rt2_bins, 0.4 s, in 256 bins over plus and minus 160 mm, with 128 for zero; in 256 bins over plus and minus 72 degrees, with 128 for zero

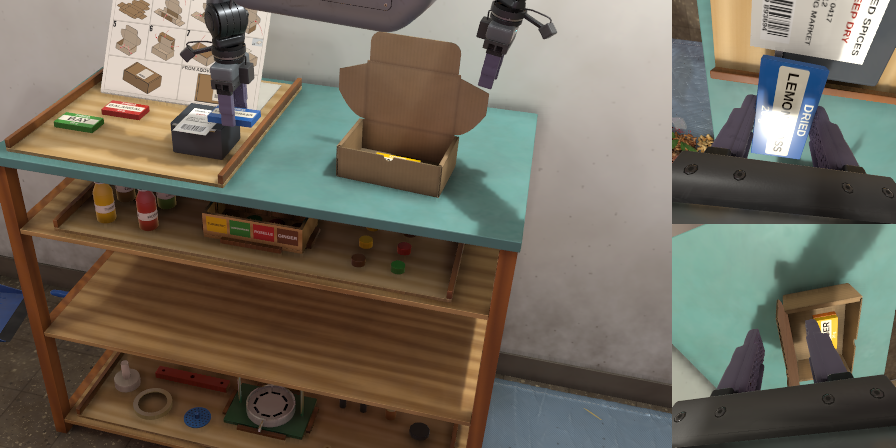R 504 -128 224, -1 14 -99, -100 -5 0, 44. L 303 358 124, 2 -3 -100, 99 11 2, 54. Base. Camera -1023 -435 860, 77 32 -55, 40 -92 2

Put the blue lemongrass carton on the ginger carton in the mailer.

0 128 128 128 128 128 128 135 157 44 124 131 130 126 116 128 128 128
